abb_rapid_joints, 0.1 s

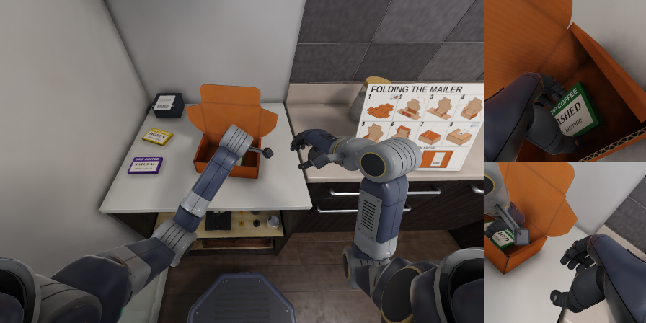R joints 41 30 -33 129 35 -97 11, 450 -174 153, 22 22 -95, 95 18 26, 44, tips 15 17 125, 21 76 125, 4 76 125, -13 77 121, -27 79 109. L joints -16 37 -21 84 -15 -91 18, 555 30 26, 3 26 -97, -99 14 0, 69, tips 15 -6 125, 21 -90 125, 4 -91 125, -12 -82 122, -28 -86 109. Torso joints 468. Base. Camera 109 -2 554, 63 -1 -78, -2 -100 0
T_ROB_R: MoveAbsJ [40.6,29.8,-32.9,129.0,35.1,-97.5,10.6], vmax, fine, tool0;
T_ROB_R: g_MoveTo 43.6;
T_ROB_R: Set_thumb [14.8,17.5,124.6];
T_ROB_R: Set_index [20.9,76.3,125.3];
T_ROB_R: Set_middle [3.9,75.9,125.3];
T_ROB_R: Set_ring [-12.8,76.8,121.4];
T_ROB_R: Set_little [-27.4,78.6,109.5];
T_ROB_L: MoveAbsJ [-15.6,37.4,-20.7,84.2,-15.0,-91.0,18.2], vmax, fine, tool0;
T_ROB_L: g_MoveTo 69.1;
T_ROB_L: Set_thumb [14.7,-6.1,124.6];
T_ROB_L: Set_index [21.4,-89.8,125.3];
T_ROB_L: Set_middle [4.0,-90.7,125.1];
T_ROB_L: Set_ring [-12.3,-82.4,121.8];
T_ROB_L: Set_little [-27.6,-86.2,108.9];
Set_torso [467.9];
Set_base [0.0,0.0,0.0];

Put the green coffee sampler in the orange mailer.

T_ROB_R: g_MoveTo 44.0;
T_ROB_R: Set_thumb [14.9,17.6,124.7];
T_ROB_R: Set_index [21.6,76.4,125.2];
T_ROB_R: Set_middle [3.9,75.7,124.7];
T_ROB_R: Set_ring [-12.8,76.0,121.8];
T_ROB_R: Set_little [-28.0,79.1,109.3];
T_ROB_L: MoveAbsJ [-15.6,36.8,-20.8,83.9,-15.2,-90.1,18.6], vmax, fine, tool0;
T_ROB_L: g_MoveTo 54.0;
T_ROB_L: Set_thumb [15.2,-25.1,123.6];
T_ROB_L: Set_index [20.3,-76.3,125.2];
T_ROB_L: Set_middle [4.3,-84.8,125.2];
T_ROB_L: Set_ring [-12.3,-82.1,121.8];
T_ROB_L: Set_little [-27.7,-86.2,108.9];
Set_base [-0.1,0.0,0.0];
